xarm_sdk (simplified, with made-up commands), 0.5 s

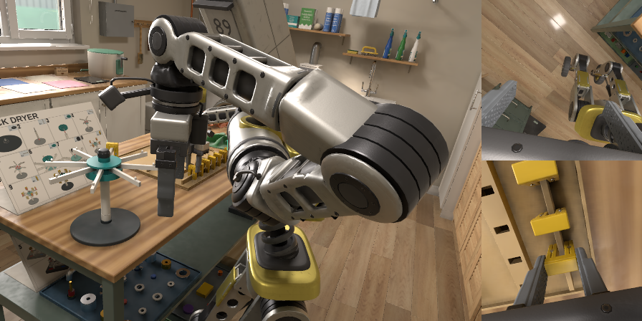R 223 -554 56, 0 0 -100, -86 50 0, 35. L 199 276 387, 0 0 -100, 0 -100 0, 110. Base. Camera 141 748 631, -8 -93 -37, -99 4 11
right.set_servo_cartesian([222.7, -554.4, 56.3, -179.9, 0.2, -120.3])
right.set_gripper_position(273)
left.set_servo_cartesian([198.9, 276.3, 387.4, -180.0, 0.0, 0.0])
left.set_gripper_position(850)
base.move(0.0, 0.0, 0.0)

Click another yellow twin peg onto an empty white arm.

right.set_servo_cartesian([227.8, -543.4, 123.3, -179.9, 0.0, -110.4])
right.set_gripper_position(196)
left.set_servo_cartesian([198.8, 276.4, 387.4, -180.0, 0.0, 0.0])
